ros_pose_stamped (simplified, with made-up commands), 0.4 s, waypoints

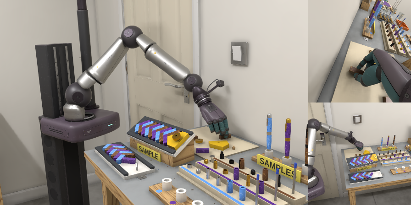R 654 230 884, 15 25 -96, 85 -53 -1, 2, tips 15 34 124, 16 59 125, 7 44 71, -10 40 63, -21 40 57. Base. Camera 1246 -856 1295, -64 74 -22, 76 65 -4
pose: {position: {x: 0.6544, y: 0.2303, z: 0.8841}, orientation: {x: -0.864, y: -0.481, z: -0.128, w: 0.074}}
gripper: {position: 0.0023}
thumb: {thumb_x: 0.0152, thumb_y: 0.0344, thumb_z: 0.1239}
index: {index_x: 0.0161, index_y: 0.0593, index_z: 0.1251}
middle: {middle_x: 0.0065, middle_y: 0.0441, middle_z: 0.0712}
ring: {ring_x: -0.0099, ring_y: 0.0402, ring_z: 0.0633}
little: {little_x: -0.0208, little_y: 0.0396, little_z: 0.0568}
base: {forward: 0.0000, left: 0.0000, turn_left: 0.000}

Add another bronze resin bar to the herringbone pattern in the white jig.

pose: {position: {x: 0.6451, y: 0.1955, z: 0.9421}, orientation: {x: -0.856, y: -0.496, z: -0.127, w: 0.076}}
gripper: {position: 0.0000}
thumb: {thumb_x: 0.0161, thumb_y: 0.0474, thumb_z: 0.1202}
index: {index_x: 0.0178, index_y: 0.0465, index_z: 0.1212}
middle: {middle_x: 0.0065, middle_y: 0.0441, middle_z: 0.0681}
ring: {ring_x: -0.0098, ring_y: 0.0402, ring_z: 0.0594}
little: {little_x: -0.0209, little_y: 0.0395, little_z: 0.0540}
base: {forward: -0.0001, left: -0.0002, turn_left: 0.000}
